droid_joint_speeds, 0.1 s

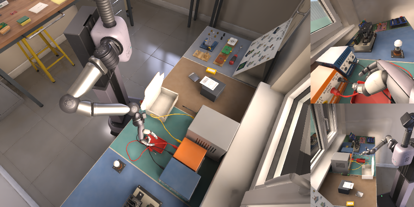R joints 106 117 39 131 -2 65 10, 358 -446 109, 89 -11 -44, -29 -89 -35, 12, tips 13 22 105, 13 57 105, 5 36 62, -8 34 55. Torso joints 809. Base. Camera 464 -732 1003, -14 49 -86, 98 21 -4

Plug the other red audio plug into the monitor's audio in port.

[-0.56, 0.52, 0.02, 0.12, -0.96, -0.39, -0.14, 0.85, 0.000, 0.000, 0.000, 0.000, 0.000, 0.000, 0.000, 0.000, 0.000, 0.000, 0.000, 0.000, 0.000, 0.000, 0.000, 0.00]
